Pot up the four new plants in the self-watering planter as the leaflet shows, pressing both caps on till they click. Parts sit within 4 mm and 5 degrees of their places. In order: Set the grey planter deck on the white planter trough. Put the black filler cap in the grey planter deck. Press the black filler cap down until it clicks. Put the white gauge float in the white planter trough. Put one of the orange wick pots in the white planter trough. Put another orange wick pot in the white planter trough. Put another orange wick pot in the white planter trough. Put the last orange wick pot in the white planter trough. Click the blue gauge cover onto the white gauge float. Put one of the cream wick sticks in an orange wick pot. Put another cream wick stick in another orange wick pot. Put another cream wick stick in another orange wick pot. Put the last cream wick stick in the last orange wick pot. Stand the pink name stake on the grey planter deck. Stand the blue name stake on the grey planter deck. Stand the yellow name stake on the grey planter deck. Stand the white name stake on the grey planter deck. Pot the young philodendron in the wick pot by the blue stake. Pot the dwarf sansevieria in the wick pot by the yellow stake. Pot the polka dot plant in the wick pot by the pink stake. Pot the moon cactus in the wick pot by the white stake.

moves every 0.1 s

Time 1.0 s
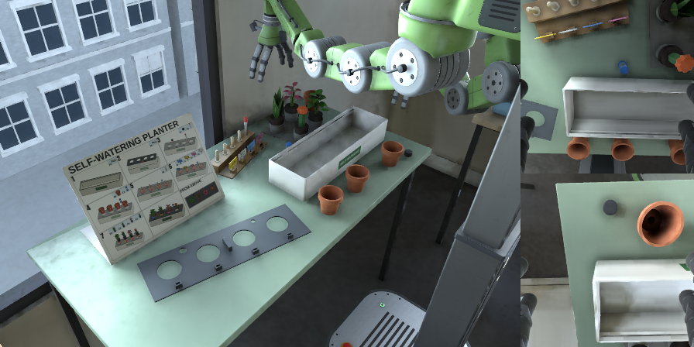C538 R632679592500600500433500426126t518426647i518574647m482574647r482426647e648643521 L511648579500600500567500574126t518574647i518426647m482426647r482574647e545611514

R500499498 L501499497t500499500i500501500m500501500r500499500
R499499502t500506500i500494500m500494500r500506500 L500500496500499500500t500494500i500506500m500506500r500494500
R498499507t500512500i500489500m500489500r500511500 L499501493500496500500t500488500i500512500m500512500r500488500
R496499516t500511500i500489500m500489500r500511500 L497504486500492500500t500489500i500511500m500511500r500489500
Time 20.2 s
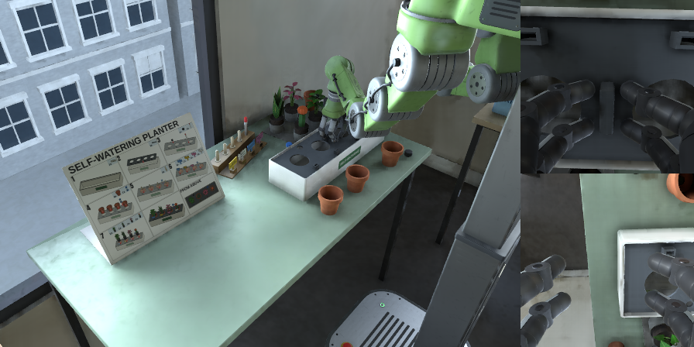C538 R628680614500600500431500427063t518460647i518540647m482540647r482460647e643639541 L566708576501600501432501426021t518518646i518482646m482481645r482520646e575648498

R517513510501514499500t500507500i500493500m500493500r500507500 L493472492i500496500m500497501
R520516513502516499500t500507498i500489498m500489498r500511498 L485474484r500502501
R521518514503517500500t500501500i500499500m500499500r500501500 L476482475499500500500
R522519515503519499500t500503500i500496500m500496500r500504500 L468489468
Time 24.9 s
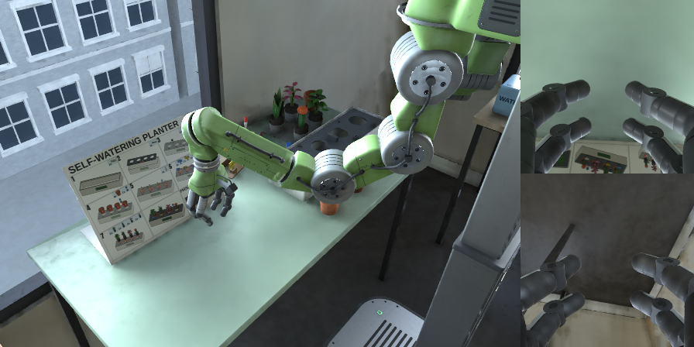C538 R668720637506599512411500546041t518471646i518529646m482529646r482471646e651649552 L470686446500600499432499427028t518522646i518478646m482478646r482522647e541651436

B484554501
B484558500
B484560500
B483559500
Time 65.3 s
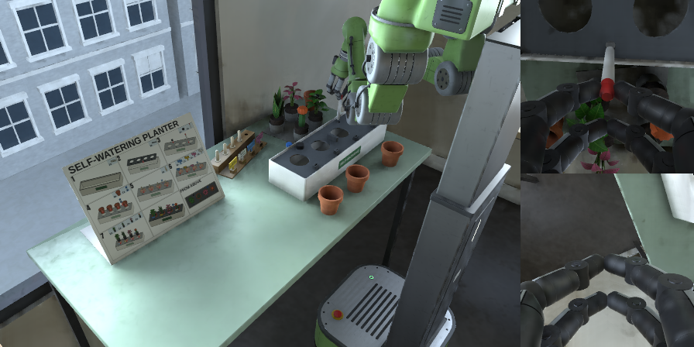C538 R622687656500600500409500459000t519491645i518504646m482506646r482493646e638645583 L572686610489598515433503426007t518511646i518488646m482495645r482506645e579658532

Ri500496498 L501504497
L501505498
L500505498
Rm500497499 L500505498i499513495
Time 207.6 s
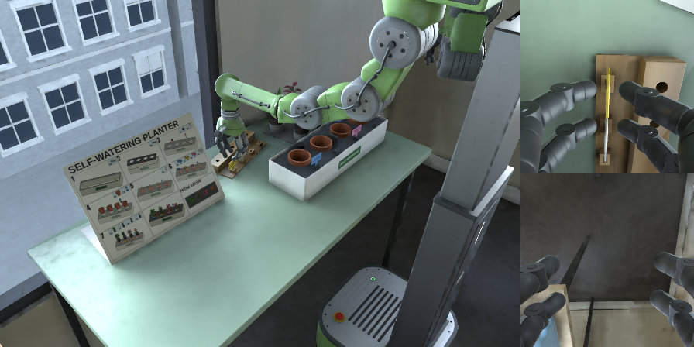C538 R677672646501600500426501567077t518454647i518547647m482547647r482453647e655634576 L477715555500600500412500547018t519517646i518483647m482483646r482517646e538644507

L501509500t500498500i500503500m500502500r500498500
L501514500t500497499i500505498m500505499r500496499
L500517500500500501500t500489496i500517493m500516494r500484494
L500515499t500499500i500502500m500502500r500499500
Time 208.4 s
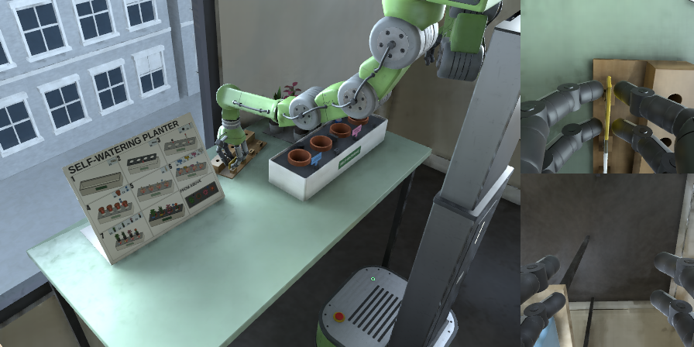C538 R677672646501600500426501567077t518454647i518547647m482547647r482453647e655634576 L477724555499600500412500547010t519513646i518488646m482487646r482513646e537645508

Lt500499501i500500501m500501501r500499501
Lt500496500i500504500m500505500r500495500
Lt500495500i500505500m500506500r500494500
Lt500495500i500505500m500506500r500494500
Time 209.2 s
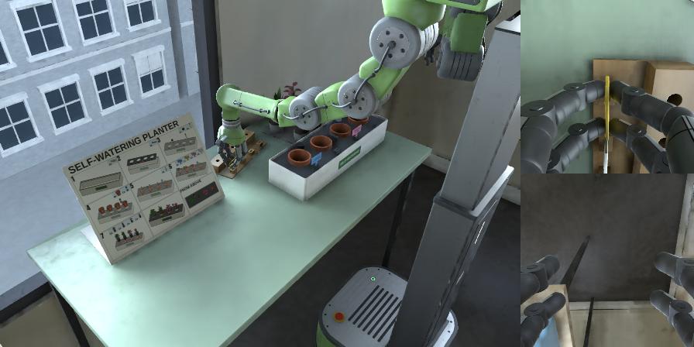C538 R677672646501600500426501567077t518454647i518547647m482547647r482453647e655634576 L477724555499600500412499547000t519507647i518493647m482494647r482507646e537645508

Lt500473481i500540469m500540470r500460470
Li500538471m500539471r500461471
Li500537472r500462472
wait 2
L500492498
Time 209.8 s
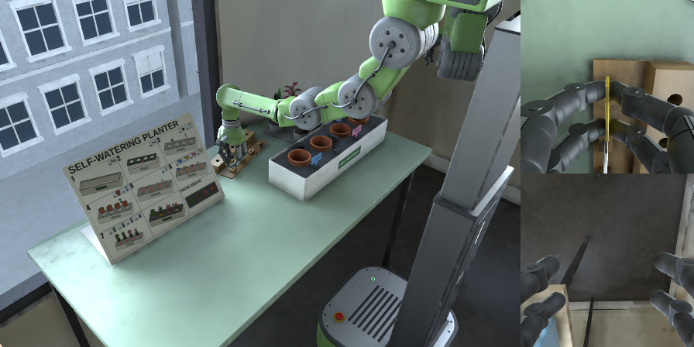C538 R677672646501600500426501567077t518454647i518547647m482547647r482453647e655634576 L477723555499600500412500547000t519506645i518494646m482494646r482506646e537645508

L501485499
L507477501
L515471503500501500500
L527472507500503499500
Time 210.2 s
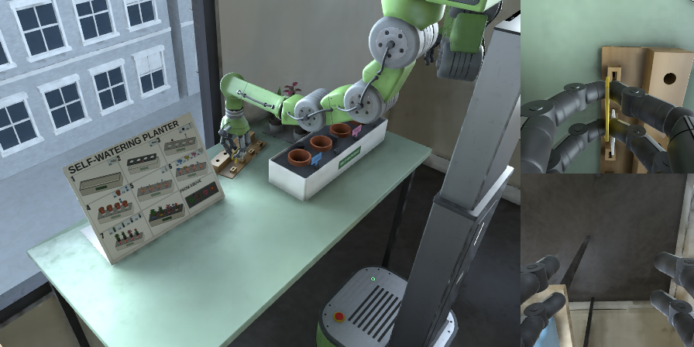C538 R677672646501600500426501567077t518454647i518547647m482547647r482453647e655634576 L482713556499600501412499548000t519506645i518494646m482494646r482506646e541645507

L538476510499503499500
L546480512499504499500
L549481513500505499500
L550482512500504499500
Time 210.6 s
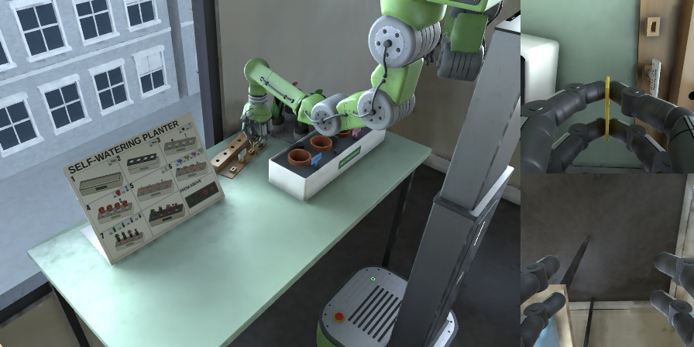C538 R677672646501600500426501567077t518454647i518547647m482547647r482453647e655634576 L502704562499600501416499554000t519506645i518494646m482494646r482506646e552648505

L551482510499504499500
L552482507499505499500
L552482504500505499500
L552483499500504498500
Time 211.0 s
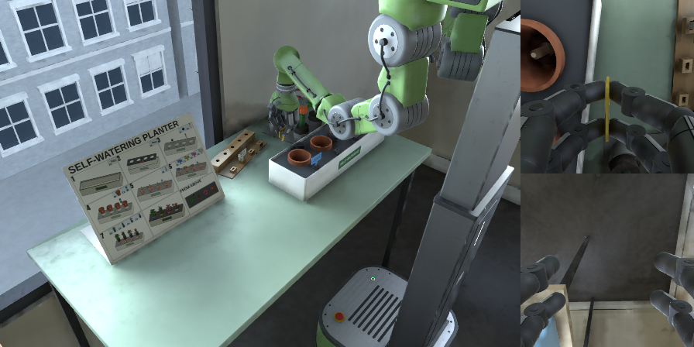C538 R677672646501600500426501567077t518454647i518547647m482547647r482453647e655634576 L524696564499600500419499559000t519506645i518494646m482494646r482506646e563648501

L552482495499504498500
L552482492499505499500
L552483489499505499500
L551484486499504499500
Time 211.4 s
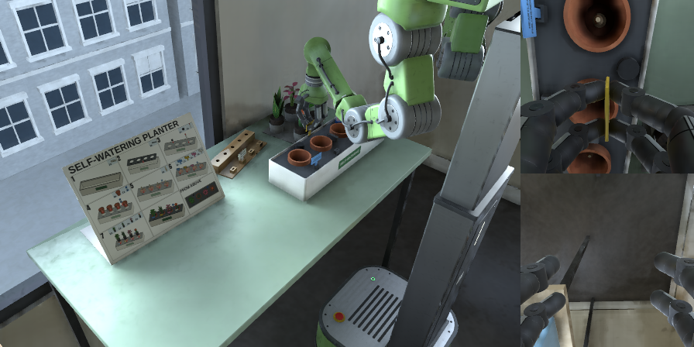C538 R677672646501600500426501567077t518454647i518547647m482547647r482453647e654634576 L547688561499600500423499564000t519506645i518494646m482494646r482506646e573647493

L550485485499504499500
L547490486499504498500
L541496488500504498500
L526504492500503499500
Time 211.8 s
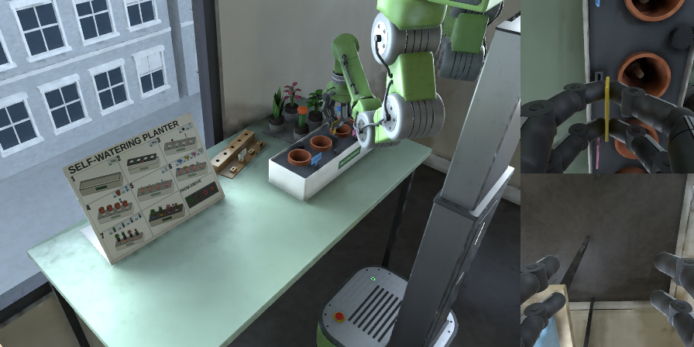C538 R677672646501600500426501567077t518454647i518547647m482547647r482453647e654634576 L565685556500600500427500568000t519506645i518494646m482494646r482506646e578646484

L512511496
L504508498
Li500538471m500538472r500462473e500485497
hold
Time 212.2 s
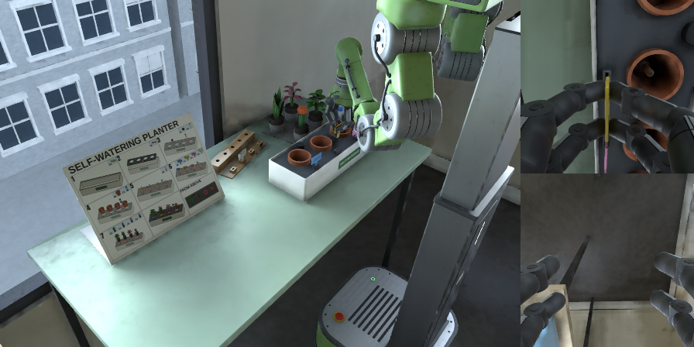C538 R677672647501600500426501567077t518454647i518547647m482547647r482453647e654634576 L567687555500600500427500569000t519506645i518494646m482494646r482506646e578648483

hold
L500506498
L500513498500499500500e501504496
L500517499501499501500e501504495
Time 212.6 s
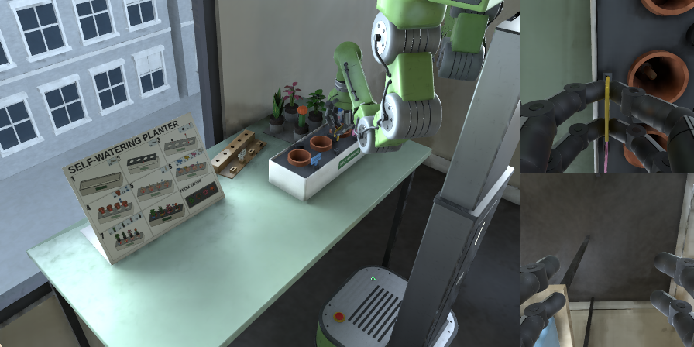C538 R677672646501600500426501567077t518454647i518547647m482547647r482453647e654634576 L567691555500600499427500568000t519506645i518494646m482494646r482506646e579649482

L500519498e501508495
L500518498
L500514499
L500507499
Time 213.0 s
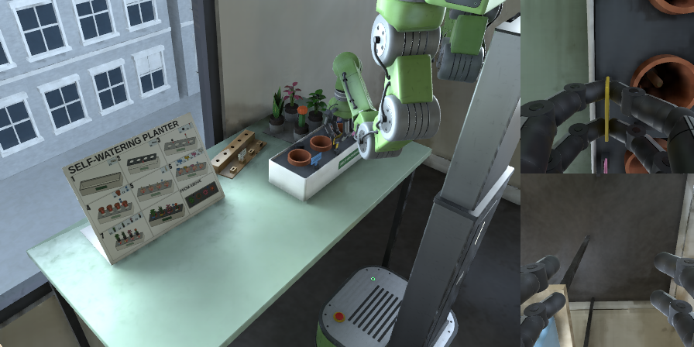C538 R677672646501600500426501567077t518454647i518547647m482547647r482453647e655634576 L567698555500600500427500568000t519506645i518494646m482494646r482506646e579652481

hold
hold
hold
L499502498
L499504498
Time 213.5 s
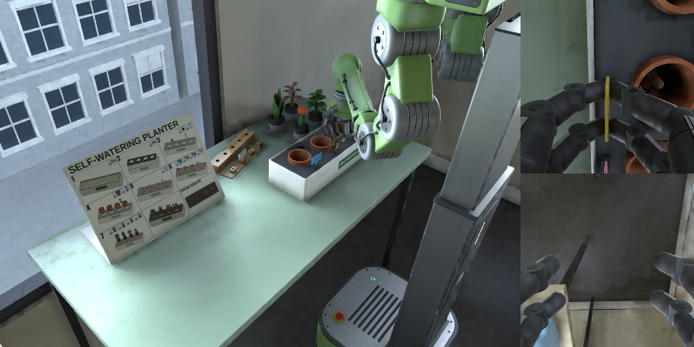C538 R677672646501600500426501567077t518454647i518547647m482547647r482453647e655634577 L567699555500600500427500568000t519506645i518494646m482494646r482506646e579653480

L500504499
L500504499
L500505499
L500506498
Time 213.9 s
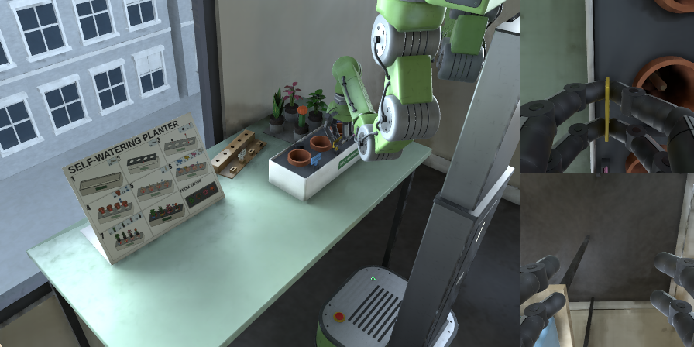C538 R677672646501600500426501567077t518454647i518547647m482547647r482453647e655634577 L567701555500600500427500568000t519506645i518494646m482494646r482506646e579653480

L499506498
L499505499
L500505499
hold
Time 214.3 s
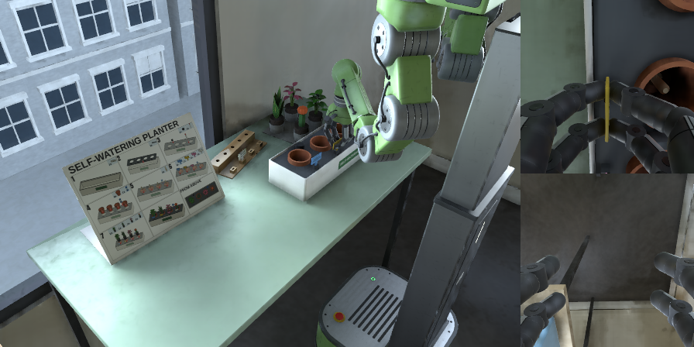C538 R677672646501600500426501567077t518454647i518547647m482547647r482453647e655634576 L567703555500600500427500568000t519506645i518494646m482494646r482506646e579654480

L499500498
hold
hold
Lt500478486i500534476m500533478r500467479
Lt500490495i500516492m500515493r500485493
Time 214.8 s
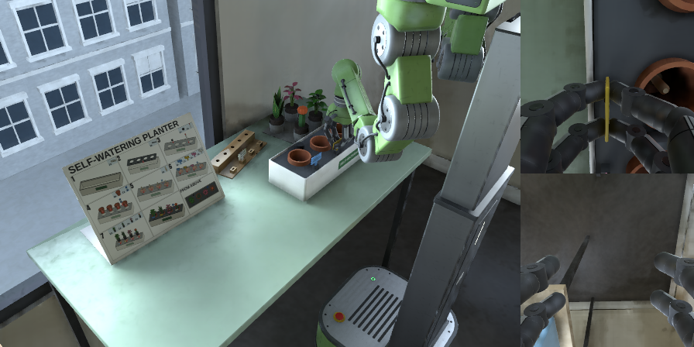C538 R677672646501600500426501567077t518454647i518547647m482547647r482453647e655634576 L567703555500600500427500568000t519506645i518494646m482494646r482506646e579654480

Lt500501500i500500501m500500501r500500501
Li500499500m500499500r500501500
Lt500501499i500499499m500499499r500501499
Lt500501499i500498499m500499499r500501499
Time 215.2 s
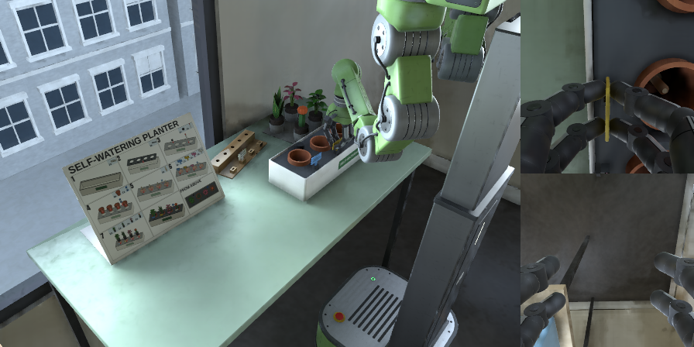C538 R677672646501600500426501567077t518454647i518547647m482547647r482453647e654634576 L567703555500600500427500568001t519508646i518491646m482492647r482509646e579654480

L500500499t500504500i500496500m500496500r500504500
Lt500508501i500492500m500492500r500507500
Lt500506501i500494500
Lm500496500
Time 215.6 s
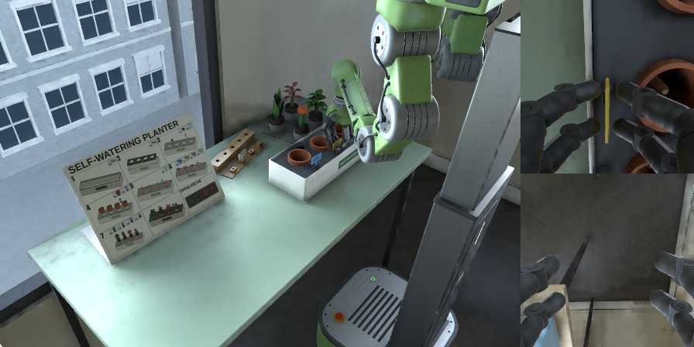C538 R677672646501600500426501567077t518454647i518547647m482547647r482453647e655634577 L567703555500600500427500568014t519515646i518485646m482486646r482514646e579654480

hold
hold
L500499498
L500494498
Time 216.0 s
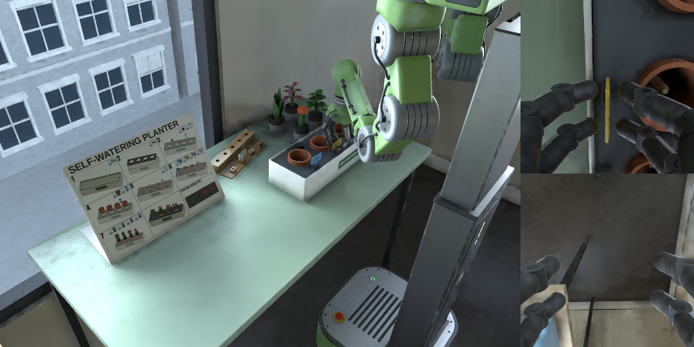C538 R677672646501600500426501567077t518454647i518547647m482547647r482453647e655634576 L567703555500600500427500568016t519516646i518484646m482484646r482516646e579654480

L499487499
L493481500500499500500
L485477501t500501500i500499500m500499500r500501500
L471484503500497500500
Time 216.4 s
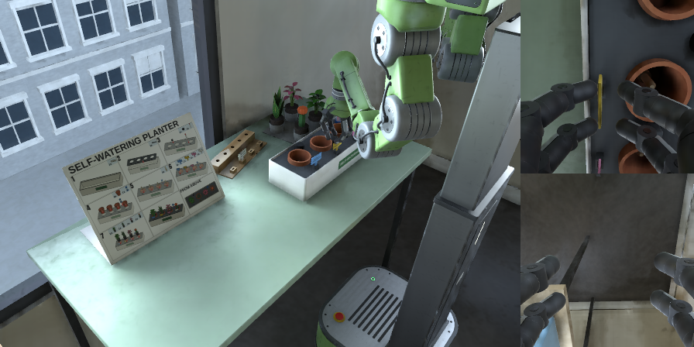C538 R677672646501600500426501567077t518454647i518547647m482547647r482453647e655634577 L564696555499600500426499567016t519516646i518484646m482484646r482516646e578651482

L458496506500496500500
L450504507500496500500
L446508508500496500500
L446510508500495500500
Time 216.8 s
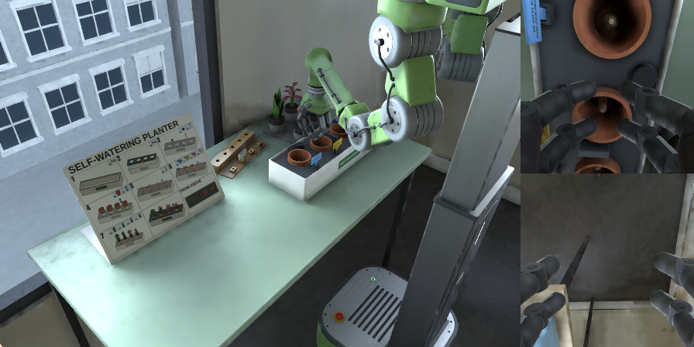C538 R677672646501600500426500567077t518454647i518547647m482547647r482453647e655634576 L543696559501600500422501563018t519517646i518483646m482484646r482517646e573650490

L446510507500495501500
L447510507500495501500
L447510507501495501500
L446510507501495502500
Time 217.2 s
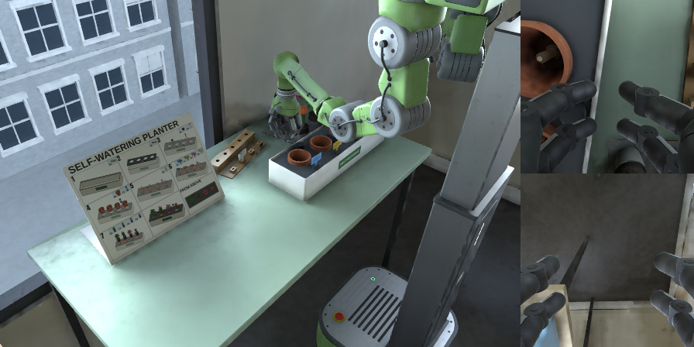C538 R677672646501600500426501567077t518454647i518547647m482547647r482453647e655634576 L520701563501600499418501557018t519517646i518483646m482484646r482517646e563649500

L446510508501495502500
L447510508501495501500
L448511507501495501500
L453514506501496501500
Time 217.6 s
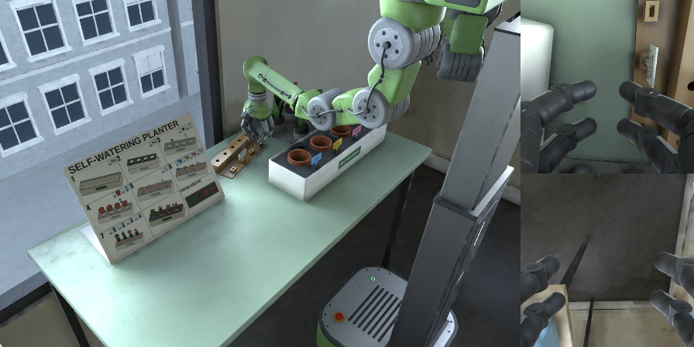C538 R677672646501600500426501567077t518454647i518547647m482547647r482453647e655634576 L497706567501600499414501550018t519517646i518483646m482483646r482517646e548645510

L461517506501497501500
L475517503501498502500
L489515501501499502500
L498510499
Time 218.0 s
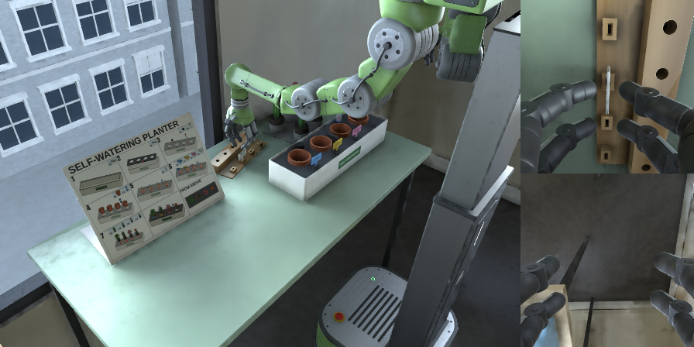C538 R677672646501600500426501567077t518454647i518547647m482547647r482453647e655634576 L485713569501600499412501548018t519517646i518483646m482484646r482517646e539642515

L500503499
hold
hold
L500505499t500499500m500501500
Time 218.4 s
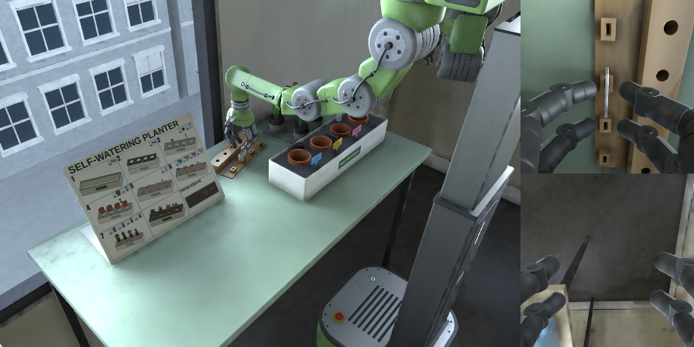C538 R677672646501600500426501567077t518454647i518547647m482547647r482453647e655634576 L485714569500600500412500548018t519517646i518483646m482484646r482517646e539642515

L501510500t500498499i500503499m500503499r500498499
L501515499t500489496i500515494m500515494r500485494
L501516499t500498501i500502501m500502501r500497501
L501514499t500493498i500509497m500510497r500490497e497496503
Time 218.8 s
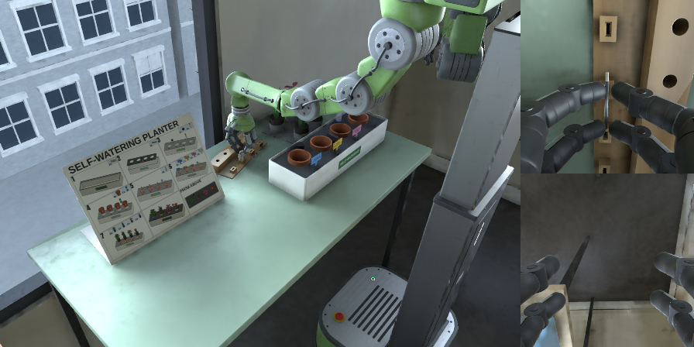C538 R677672646501600500426501567077t518454647i518547647m482547647r482453647e655634576 L485720569500600500412500548003t519510644i518491643m482492644r482509643e539642516

L501510499t500504502i500495503m500494503r500505503e497495503
L500504499e498497502
Lt500505502i500494503m500493503r500506503e499500500
Lt500502501i500497501m500497501r500503501
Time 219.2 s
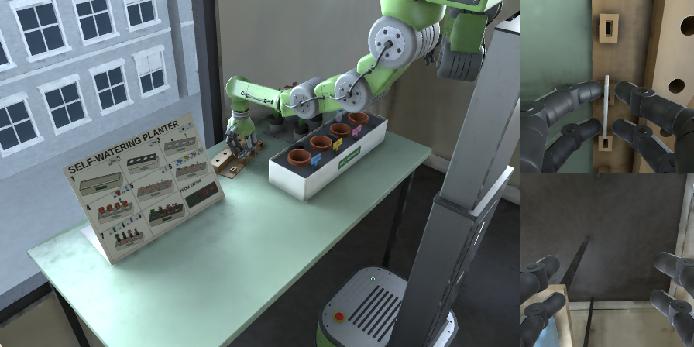C538 R677672646501600500426501567077t518454647i518547647m482547647r482453647e655634576 L485723569500600500412500548011t519514646i518487646m482487647r482513646e538641516

Lt500498500i500502500m500503500r500498500
Lt500495500i500505500m500506500r500495500
Lt500495500r500495500
Lt500495500i500505500m500506500r500495500
